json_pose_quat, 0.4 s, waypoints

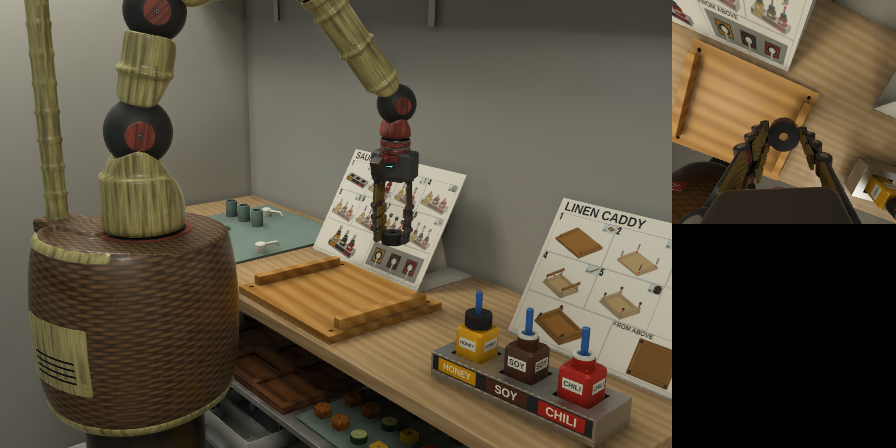R 450 -314 181, 1 1 -100, 13 -99 -1, 46. Base. Camera -937 -1148 664, 78 56 -28, 58 -82 0
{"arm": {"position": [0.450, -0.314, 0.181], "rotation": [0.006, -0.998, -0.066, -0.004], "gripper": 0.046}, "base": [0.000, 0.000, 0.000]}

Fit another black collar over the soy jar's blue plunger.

{"arm": {"position": [0.381, -0.446, 0.201], "rotation": [0.002, -0.994, -0.105, 0.000], "gripper": 0.039}}
